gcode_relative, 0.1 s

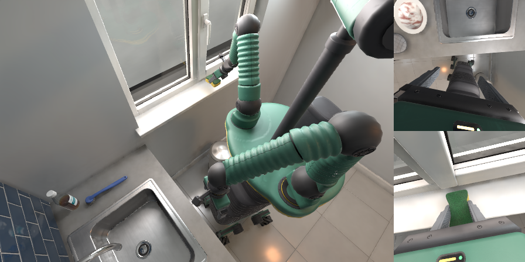R 4 -664 1153, 18 -51 -84, -94 -34 0, 48. L 367 99 1251, 0 0 -100, 0 -100 0, 110. Base. Camera 503 256 2010, -22 -53 -82, -93 38 0

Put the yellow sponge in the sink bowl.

T1 G91 G1 X0.0 Y0.0 Z0.0 A0.0 B0.0 C0.0 S46.0
M100 (base) 1.6 7.8 3.2
